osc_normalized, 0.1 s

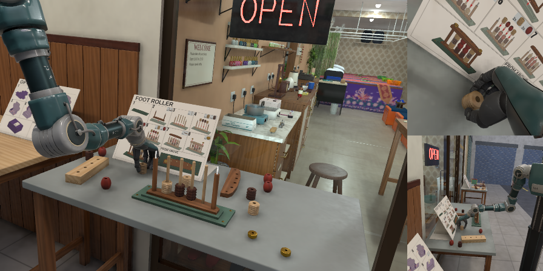R 328 -530 27, 2 -1 -100, 71 -71 2, 29, tips 15 24 124, 21 68 125, 4 69 125, -12 64 122, -28 65 109. Base. Camera -784 -303 504, 88 -38 -28, -37 -93 9

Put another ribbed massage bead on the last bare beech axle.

[-0.021, -0.017, 0.068, 0.000, 0.000, 0.000, 0.70, 0.000, 0.000, 0.000, 0.000, 0.000, 0.000, 0.000, 0.000, 0.000, 0.000, 0.000, 0.000, 0.000, 0.000, 0.000, 0.000, 0.000, 0.000]
